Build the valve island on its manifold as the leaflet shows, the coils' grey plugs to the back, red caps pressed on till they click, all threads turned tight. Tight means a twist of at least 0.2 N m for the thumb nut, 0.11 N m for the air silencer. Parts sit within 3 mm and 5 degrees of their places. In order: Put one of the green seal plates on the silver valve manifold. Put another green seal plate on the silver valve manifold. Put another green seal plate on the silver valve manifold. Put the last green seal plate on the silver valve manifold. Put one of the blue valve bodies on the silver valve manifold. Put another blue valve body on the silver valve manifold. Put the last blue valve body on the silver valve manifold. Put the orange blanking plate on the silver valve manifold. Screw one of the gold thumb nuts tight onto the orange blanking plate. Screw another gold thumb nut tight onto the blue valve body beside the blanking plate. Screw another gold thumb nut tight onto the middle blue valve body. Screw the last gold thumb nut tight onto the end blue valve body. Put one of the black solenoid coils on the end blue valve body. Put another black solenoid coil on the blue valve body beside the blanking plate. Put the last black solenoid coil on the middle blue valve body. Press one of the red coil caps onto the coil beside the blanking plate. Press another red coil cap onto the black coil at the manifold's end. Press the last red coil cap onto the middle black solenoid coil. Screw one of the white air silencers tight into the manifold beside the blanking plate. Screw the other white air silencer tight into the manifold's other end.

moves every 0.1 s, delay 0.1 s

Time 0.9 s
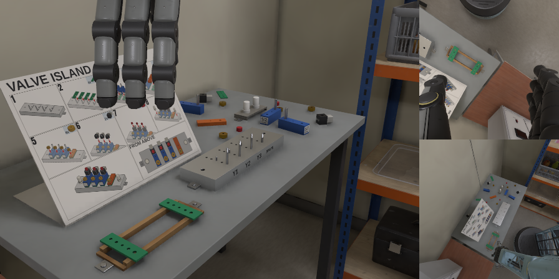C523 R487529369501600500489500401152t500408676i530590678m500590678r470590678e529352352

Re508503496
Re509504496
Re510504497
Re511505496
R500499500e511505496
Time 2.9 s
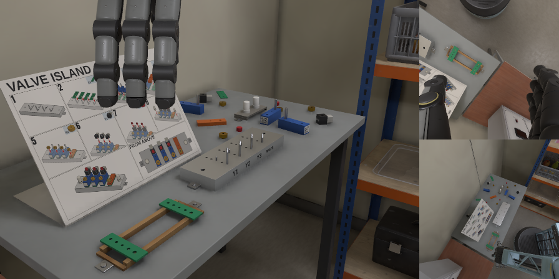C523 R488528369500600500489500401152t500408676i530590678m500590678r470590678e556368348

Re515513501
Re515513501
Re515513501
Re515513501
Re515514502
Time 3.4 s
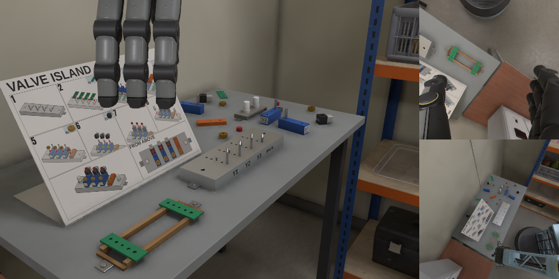C523 R487528369500600500489500401152t500408676i530590678m500590678r470590678e563374348

Re515514502
Re515514503
Re514514503
Re514515503
Re514516503
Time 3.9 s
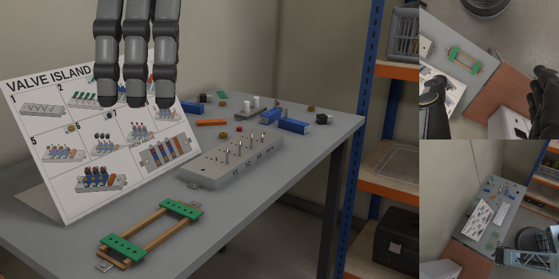C523 R487528369500600500489500401152t500408676i530590678m500590678r470590678e571381350

Re514516504
Re514516504
R501500500e513515503
Re511514503
Re508512503
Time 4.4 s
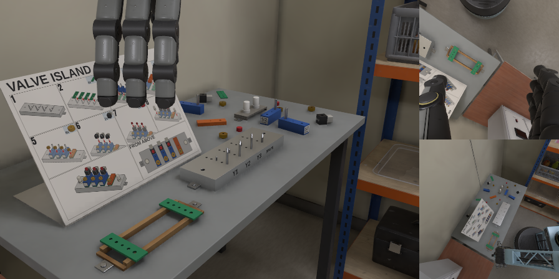C523 R488528369500600500489500401152t500408676i530590678m500590678r470590678e578389352

R500501501e507511503
Re506510503
Re506510502
Re505508502
Re504507502
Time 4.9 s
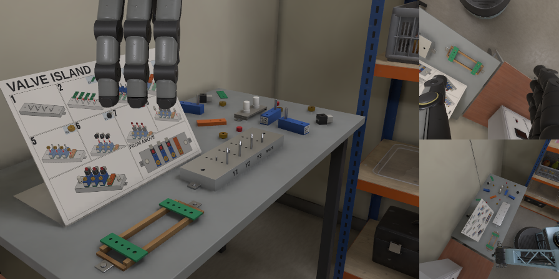C523 R487528369500600500489500401152t500408676i530590678m500590678r470590678e581394353

hold
Re502505501
hold
R500501500
hold
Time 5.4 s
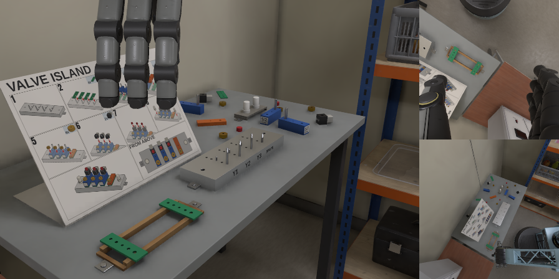C523 R488529369501600500489500401152t500408676i530590678m500590678r470590678e583395354

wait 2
R500500499
B500500499
R500500499 B500500498
R500500499 B500500496
R500500498 B500500495
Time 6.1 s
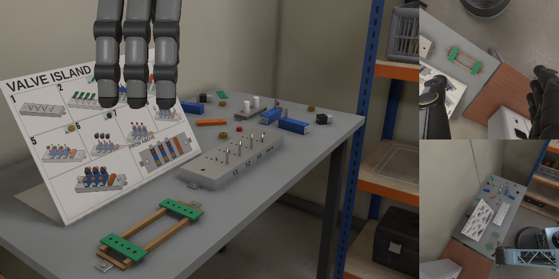C523 R487529369501600500489500401152t500408676i530590678m500590678r470590678e582395354

R500500497500499500500 B500500494
R500500496 B500500494
R500500495500499500500 B500500493
R500500494500499500500 B500500491
R501501493500498500500 B500500490
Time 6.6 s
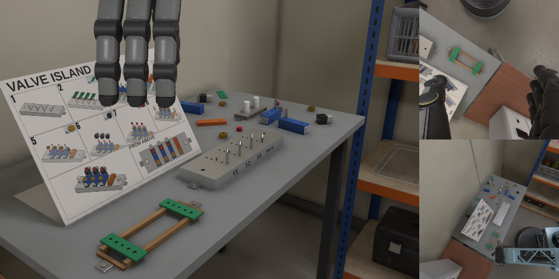C523 R487529371501600500488501401152t500408676i530590678m500590678r470590678e582395355

R501500492 B500500490
R500500490500498500500 B500500489
R500500489500498500500 B500500488
R500501489500498500500 B500500487
R500500488499498500500 B500500486
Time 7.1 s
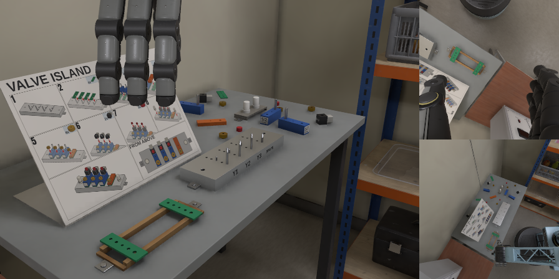C523 R487529372501600501488501401152t500408676i530590678m500590678r470590678e582395356

R500500487499497500500 B500500485
R500500487500497500500 B500500485
R500500485500497500500 B500500484
R500500484500497500500 B500500483
R500500484500497500500 B500500482
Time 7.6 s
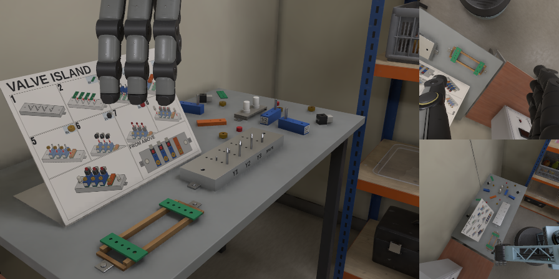C523 R487529373501600500487500401152t500408676i530590678m500590678r470590678e582395358

R500500483500497500500 B500500481
R500499482500497500500 B500500480
R500500481500496500500 B500500480
R500500480500496500500e503502493 B500500479
R501500478500496500500 B500500479
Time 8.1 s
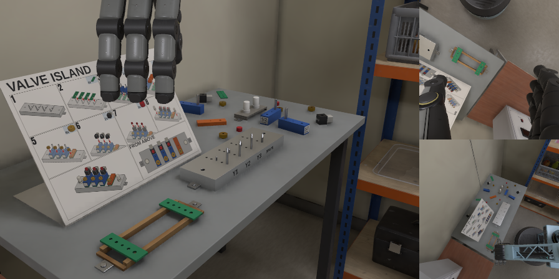C523 R487529374501600500486501401152t500408676i530590678m500590678r470590678e582395360

R501500478499496500500 B500500478
R500500478499496500500 B500500478
R500500478500496500500 B500500476
R500500476500496500500 B500500476
R500499476500495500500 B500500476
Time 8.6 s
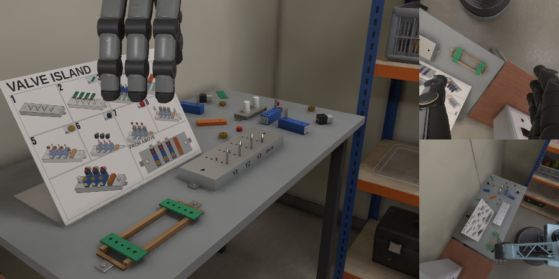C523 R487529375501600500485501401152t500408676i530590678m500590678r470590678e583395362

R500500476500495500500 B500500476
R500500475500495500500 B500500475
R500500474499495500500 B500500474
R500499475499495500500 B500500474
R500500475500495500500 B500500473
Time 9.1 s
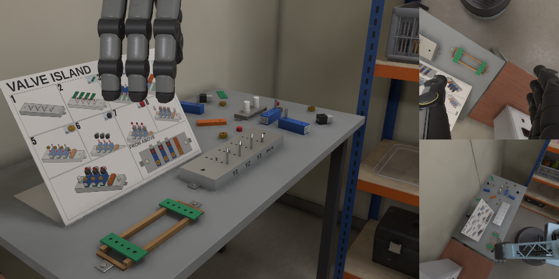C523 R487529376501600500485500401152t500408676i530590678m500590678r470590678e583395364

R500500473500495500500e502501490 B500500473
R500500472500495500500 B500500473
R500500471500495500500 B500500473
R500500472500495500500 B500500473
R500500472499495500500 B500500473
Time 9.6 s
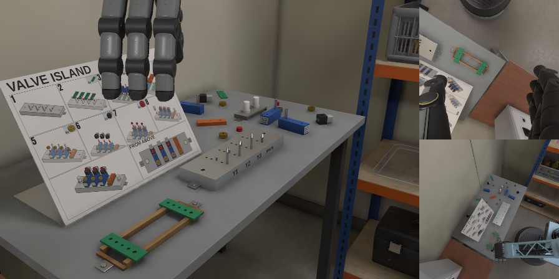C523 R487529376501600501485501401152t500408676i530590678m500590678r470590678e583396366

R500500472499495500500 B500500473
R500500471500494500500 B500500472
R500500471500494500500 B500500472
R500500472500495500500 B500500472
R500500472499495500500 B500500473
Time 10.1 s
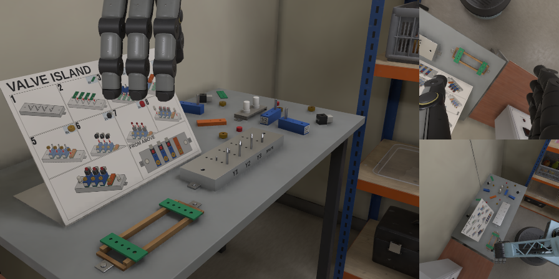C523 R488529377501600500485501401152t500408676i530590678m500590678r470590678e584396368

R500499471500494500500 B500500473
R500499471500494500500 B500500473
R500500471500495500500 B500500472
R500500472499495500500 B500500472
R499500472499495500500 B500500473
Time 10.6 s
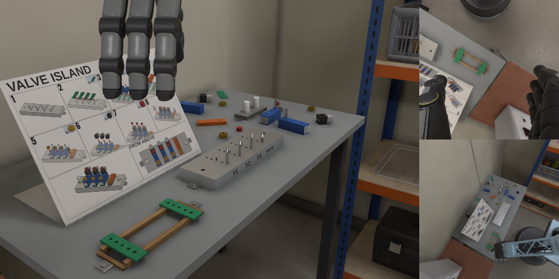C523 R488529377501600501484501401152t500408676i530590678m500590678r470590678e584396370

R499500471500494500500e501500490 B500500474
R500500471500495500500e501501489 B500500474
R500500471500495500500 B500500474
R500500473499495500500 B500500474
R500500474500495500500 B500500475
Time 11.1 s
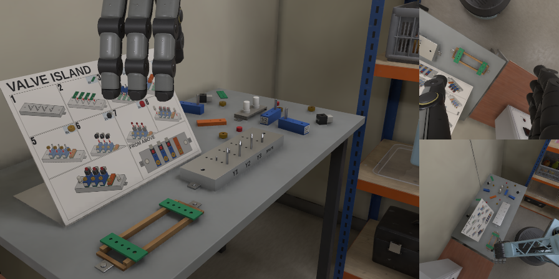C523 R487529376501600500484501401152t500408676i530590678m500590678r470590678e584396371

R500500473500495500500 B500500475
R500500473500495500500 B500500476
R500500474499495500500 B500500476
R500500475499495500500 B500500477
R500499475500495500500 B500500477
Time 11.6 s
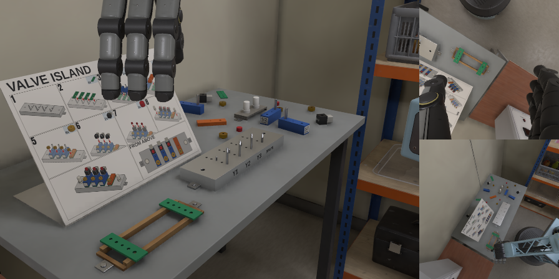C523 R487529376501600500485500401152t500408676i530590678m500590678r470590678e584396373

R500499476500495500500 B500500478
R500500476500495500500 B500500478
R500500477500496500500 B500500479
R500500477500496500500 B500500479
R500499477500496500500 B500500480
